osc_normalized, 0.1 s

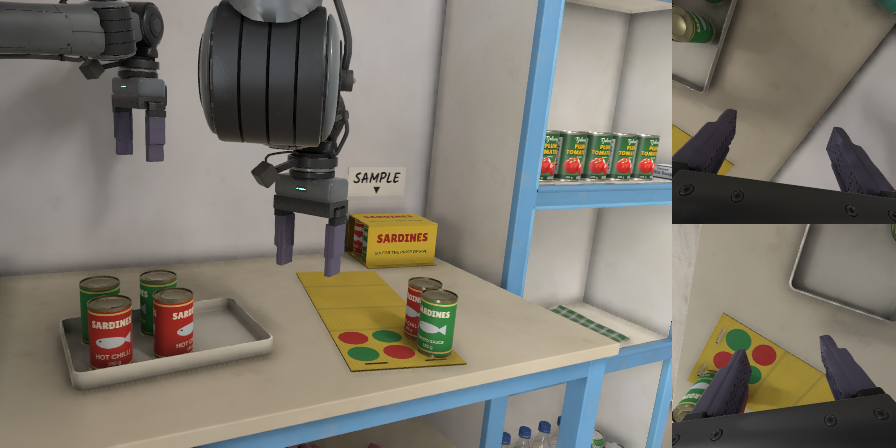R 293 -41 131, 0 0 -100, -20 98 0, 72. L 228 319 251, 0 0 -100, 0 100 0, 94. Base. Camera -255 -583 361, 73 65 -22, 68 -73 6

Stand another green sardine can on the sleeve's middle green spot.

[-0.100, 0.112, -0.004, 0.000, 0.000, 0.000, -0.53, 0.000, 0.000, 0.000, 0.000, 0.000, 0.000, -1.00, 0.000, 0.000, 0.000]
